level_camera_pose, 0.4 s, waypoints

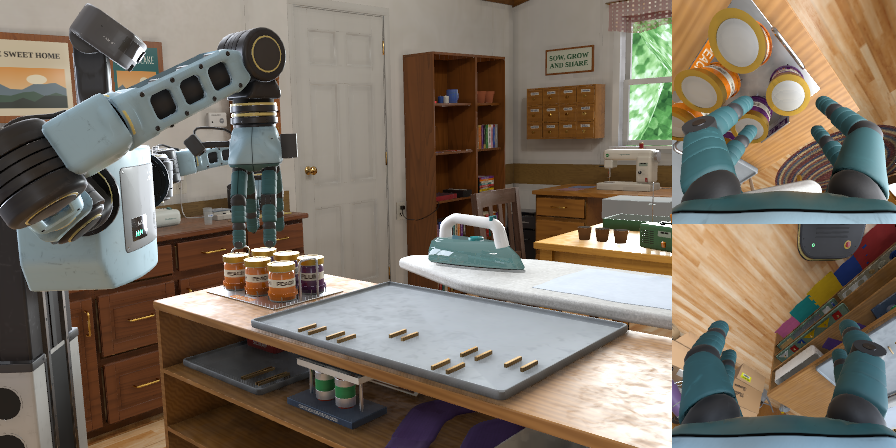R -104 130 887, 0 100 0, 0 0 100, 112, tips 19 -66 131, 19 66 131, -19 66 131, -19 -66 131. L -221 273 1930, 1 100 0, -2 0 100, 64, tips 19 41 131, 19 -40 131, -19 -40 131, -19 40 131. Base. Camera 445, -1 14 99, 100 4 0
R474533472500600500500500600112t500500500i500500500m500500500r500500500 L445568732501600500498500600064t500500500i500500500m500500500r500500500 B500500500

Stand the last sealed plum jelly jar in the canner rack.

L440555720500600500498500600063
